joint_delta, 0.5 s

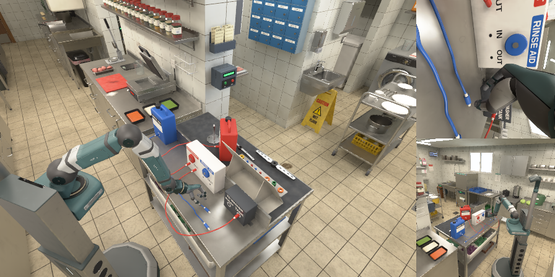R joints 59 58 108 -40 -53, 353 -521 65, -19 -62 -76, 94 -33 3, 17, tips 15 24 124, 15 69 125, 6 43 74. Torso joints 812. Base. Camera -339 -803 1138, 72 26 -64, 34 -94 1

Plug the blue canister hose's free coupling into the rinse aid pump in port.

R520591409502500499t500500500i500500500m500500500 B500500500
